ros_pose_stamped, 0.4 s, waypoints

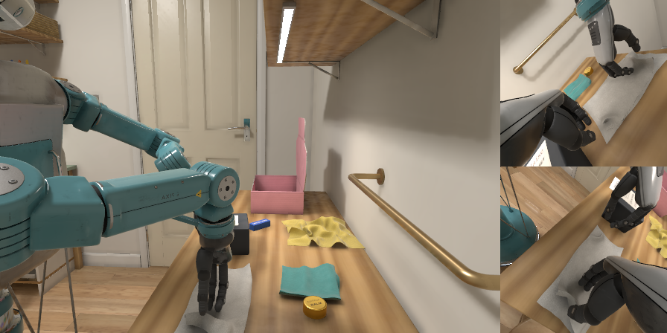R 530 -71 37, -5 -49 -87, 11 86 -49, 40, tips 15 20 124, 21 74 125, 4 75 126. L 502 126 55, 4 -1 -100, -97 25 -4, 11, tips 15 -34 124, 21 -60 125, 4 -60 125. Base. Camera 637 -543 378, -7 98 -19, 100 7 0
right_pose: {position: {x: 0.5296, y: -0.0708, z: 0.0367}, orientation: {x: -0.058, y: -0.966, z: 0.253, w: 0.009}}
right_gripper: {position: 0.0399}
right_thumb: {thumb_x: 0.0151, thumb_y: 0.0196, thumb_z: 0.1243}
right_index: {index_x: 0.0214, index_y: 0.0744, index_z: 0.1252}
right_middle: {middle_x: 0.0039, middle_y: 0.0746, middle_z: 0.1257}
left_pose: {position: {x: 0.5016, y: 0.1262, z: 0.0545}, orientation: {x: -0.611, y: 0.791, z: -0.015, w: 0.011}}
left_gripper: {position: 0.0114}
left_thumb: {thumb_x: 0.0152, thumb_y: -0.0337, thumb_z: 0.1245}
left_index: {index_x: 0.0214, index_y: -0.0599, index_z: 0.1253}
left_middle: {middle_x: 0.0042, middle_y: -0.0604, middle_z: 0.1253}
base: {forward: 0.0000, left: 0.0000, turn_left: 0.000}

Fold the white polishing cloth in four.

right_pose: {position: {x: 0.5373, y: -0.0640, z: 0.0598}, orientation: {x: -0.036, y: -0.985, z: 0.169, w: -0.016}}
right_gripper: {position: 0.0437}
right_thumb: {thumb_x: 0.0152, thumb_y: 0.0174, thumb_z: 0.1243}
right_index: {index_x: 0.0214, index_y: 0.0761, index_z: 0.1251}
right_middle: {middle_x: 0.0039, middle_y: 0.0765, middle_z: 0.1256}
left_pose: {position: {x: 0.5014, y: 0.1262, z: 0.0543}, orientation: {x: -0.611, y: 0.791, z: -0.015, w: 0.011}}
left_gripper: {position: 0.0116}
left_thumb: {thumb_x: 0.0150, thumb_y: -0.0342, thumb_z: 0.1242}
left_index: {index_x: 0.0213, index_y: -0.0595, index_z: 0.1253}
left_middle: {middle_x: 0.0041, middle_y: -0.0607, middle_z: 0.1256}
